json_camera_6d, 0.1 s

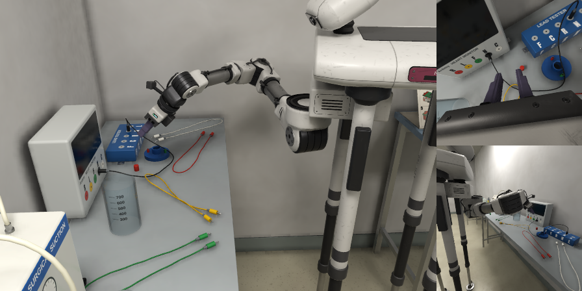R -245 -48 1242, -65 60 47, 27 -39 88, 27. Base. Camera 688, -2 -89 -45
{"arm": {"position": [-0.245, -0.048, 1.242], "rotation": [-0.714, -0.695, -0.087, 0.272, -0.390, 0.880], "gripper": 0.027}, "base": [0.000, 0.000, 0.000]}

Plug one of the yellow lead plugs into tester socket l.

{"arm": {"position": [-0.230, -0.015, 1.221], "rotation": [-0.712, -0.616, -0.338, -0.028, -0.456, 0.889], "gripper": 0.027}, "base": [0.000, 0.000, 0.000]}
